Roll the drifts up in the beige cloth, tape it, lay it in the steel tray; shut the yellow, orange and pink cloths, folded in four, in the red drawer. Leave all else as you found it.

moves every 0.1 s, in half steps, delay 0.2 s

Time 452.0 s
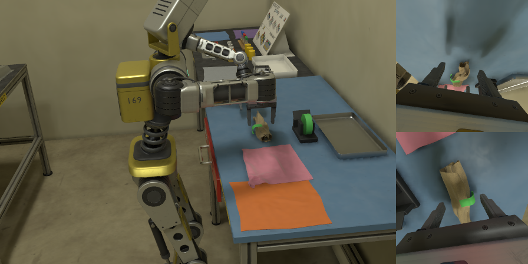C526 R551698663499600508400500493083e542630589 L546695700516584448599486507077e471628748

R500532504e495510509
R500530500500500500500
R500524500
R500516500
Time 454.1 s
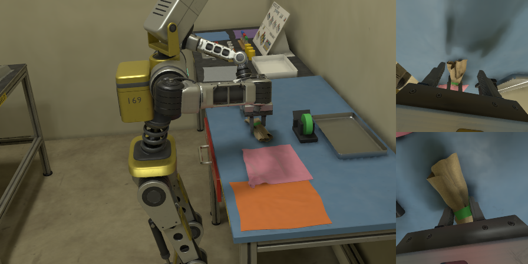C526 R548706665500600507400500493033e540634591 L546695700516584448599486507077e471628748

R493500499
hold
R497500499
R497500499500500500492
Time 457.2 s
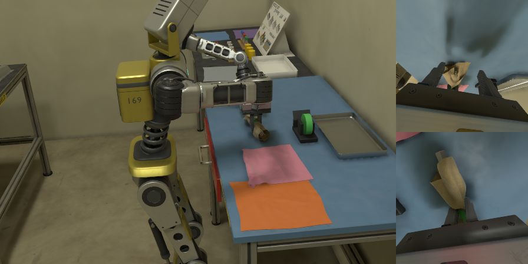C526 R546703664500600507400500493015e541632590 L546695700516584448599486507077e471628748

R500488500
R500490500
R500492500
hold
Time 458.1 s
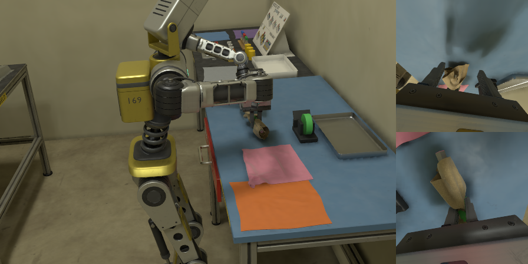C526 R546701664500600507400500493015e541631590 L546695700516584448599486507077e471628748

R481494498499506521500 L489498510500500504500
R481494498499506522500 L489498510500500504500
R479494499499506522500 L489498510500502504500
R479494499499506522500e499508503 L487498510500500504500
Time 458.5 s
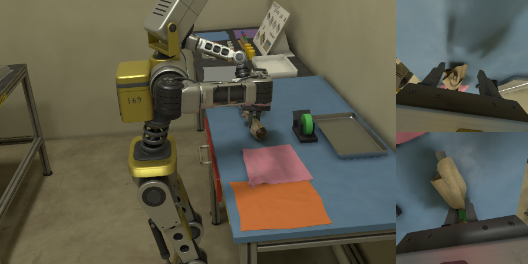C526 R543700664488599507401489496015e541633590 L544695702514584448599488507077e470627748

R481494498499506522500e499506498 L487498510500500504500
R481496498500504520500 L489498510500500504500
R482496500501504522500 L488498508
R480498500499504522500 L487498506
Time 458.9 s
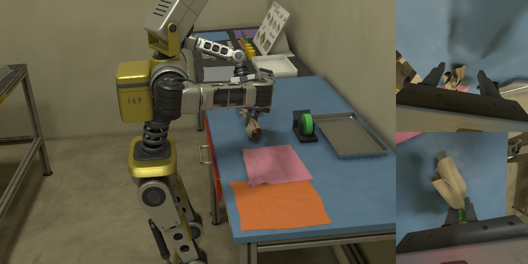C526 R539699664470595507405470501015e540636590 L541695704510585448599492507077e468627748

R480502500501504522500 L486500502
R481504498501504522500 L487500501
R483502497501504522500 L487500501
R482502500501504522500 L487500501
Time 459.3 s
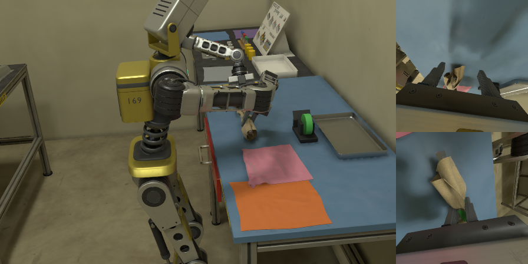C526 R535700664456589509411455503015e539641590 L539694705510585448599493507077e466626748

R482504500501504522500 L487502501
R482502500502504523500 L487500501
R484502499501504522500 L487500501
R488508499500504515500 L491500500
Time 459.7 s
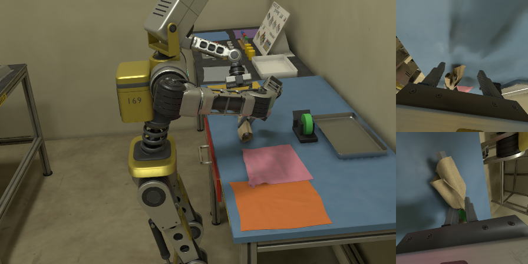C526 R531701663442581511419441505015e538646590 L536694706510585448599493507077e463626748

R493512499500502509500 L494500501
R496512500
R498508501
R500504500
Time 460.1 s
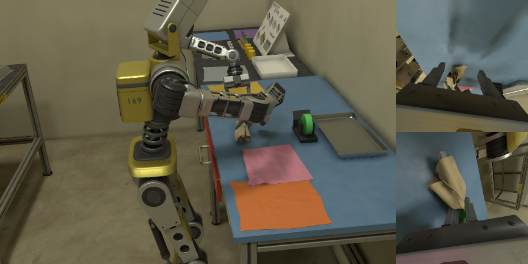C526 R529703663434574513426433507015e536649591 L534694706510585448599493507077e462625748

hold
hold
hold
hold
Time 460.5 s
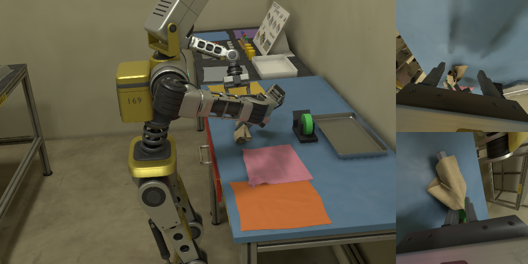C526 R528704663434574513426433507015e536649591 L534694706510585448600493507077e462625748

R500500500500500500510
hold
R500500500500500500503
R500500500
R496496500500500500509
R494494501
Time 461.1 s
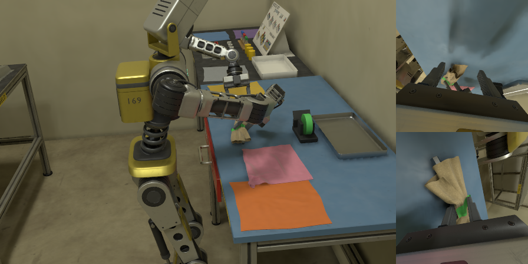C526 R528703663434574513426433507023e536649591 L534694706510585448599493507077e462625748

R497498499
hold
hold
hold
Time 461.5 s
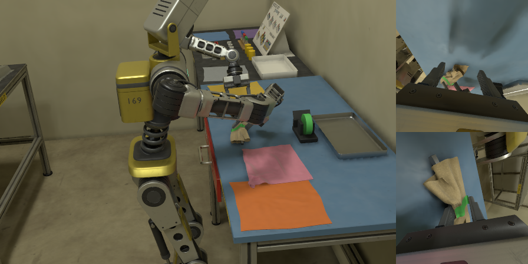C526 R527703663434574513426433507032e537649590 L534694706510585448600493507077e462625748

hold
R498500501
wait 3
R504494500
R510488498
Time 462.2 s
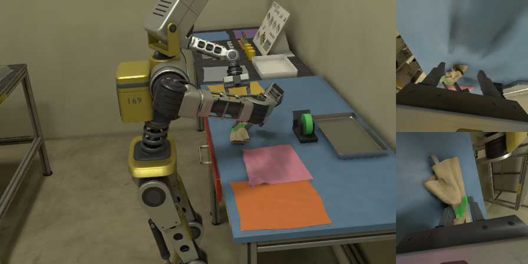C526 R527703663434574513426433507032e537649590 L534694706510585448599493507077e462625748

R514484498
R516482497500500500503
R516480497498498496500e506476499
R515480495498498492503
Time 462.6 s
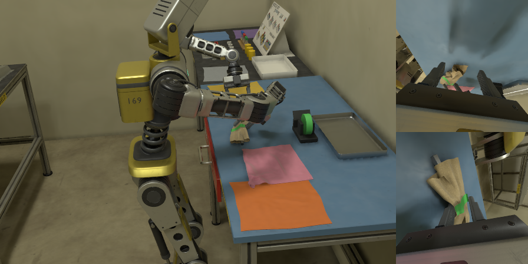C526 R530699663434574513426433507035e537647590 L534694706510585448599493507077e462625748

R515480495500498485500
R515480495500496480504
R513480494500496480500
R512484492501498479504
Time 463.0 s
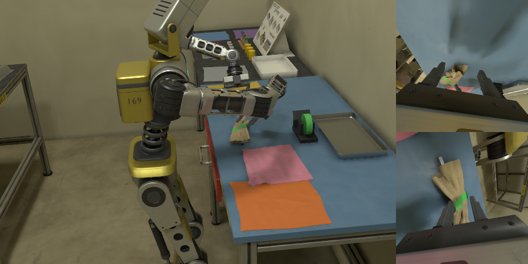C526 R533696662440579511421439506042e539643589 L534694706510585448599493507077e462625748

R509492487507498477500
R506498484511498477505
R503498483514500478500
R500498482514500478505
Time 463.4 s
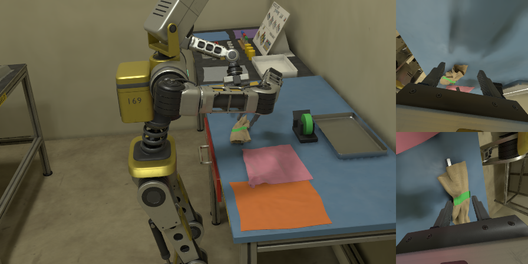C526 R535693659456588514411455502051e543638582 L534694706510585448599493507077e462625748

R500498482514498478500
R503498483514498478504
R503498483514500478500
R503496483514500478505
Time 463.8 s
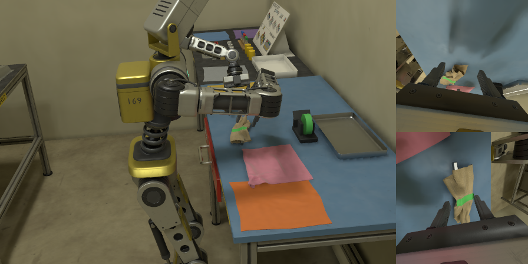C526 R535692656471593524404471497060e545636571 L534694706510585448599493507077e462625748

R503496483514498478500e504482456
R503496483514498478504
R501496484514500478500
R500498485511500482500
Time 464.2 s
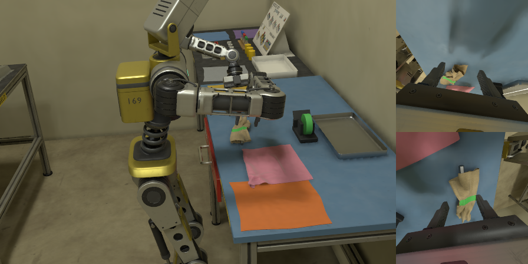C526 R536692652484593532401485494069e546634564 L534694706510585448599493507077e462625748

R501498488509498487500
R501498493507498490500
hold
hold
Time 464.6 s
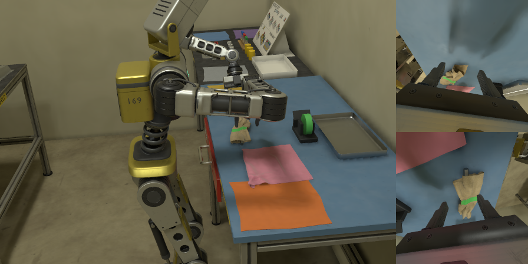C526 R536691650496591540400499493069e546632556 L534694706510585448600493507077e462625748

hold
R495504509493500499488
R488506521484500499466
R482510533475500498500
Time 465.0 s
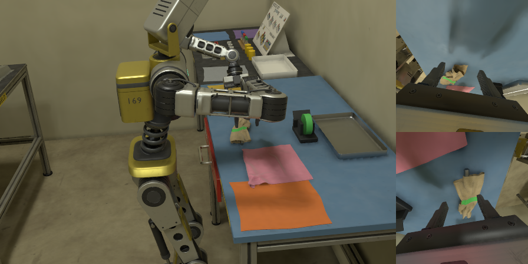C526 R536691650497592540400500493069e546632556 L534694706510585448599493507077e462625748

R480512538470500497478
R477510540468500497500
R477510540468500497487
R479518536472500497500
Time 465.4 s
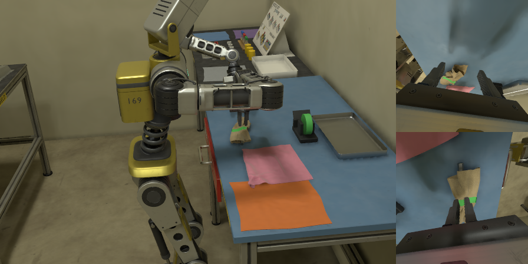C526 R531694658499598519400500493013e545629577 L534694706510585448600493507077e462625748

R483524530479500499500
R488528521
R494526511497500499500
R498518505
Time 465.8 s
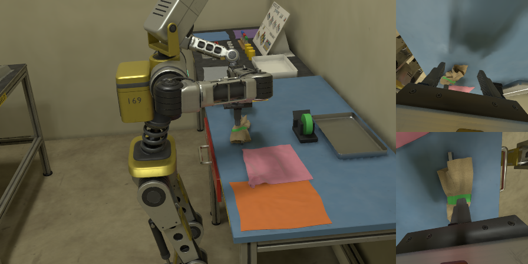C526 R528698664499600504400500493000e540630592 L534694706510585448599493507077e462625748

hold
hold
hold
R502502499
R500506500
